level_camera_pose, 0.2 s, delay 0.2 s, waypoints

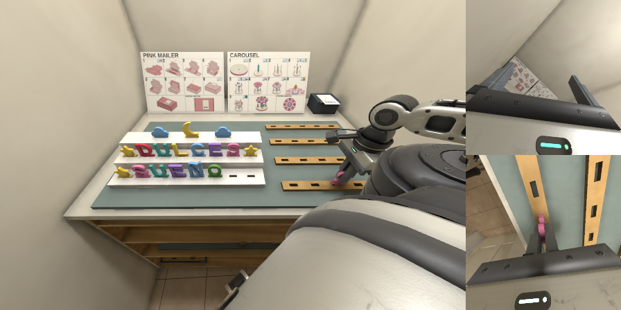R 326 366 287, 0 100 0, 0 0 100, 9. L -323 -328 196, -9 14 99, 81 -56 16, 110. Base. Head -38 44. Camera 434, 0 69 72, 100 0 0
R582592322500600500500500600009 L419418299491514599581444516110 B500500500 E500500

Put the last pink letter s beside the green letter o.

R577569322499600500500500600000 B499500500 E502499
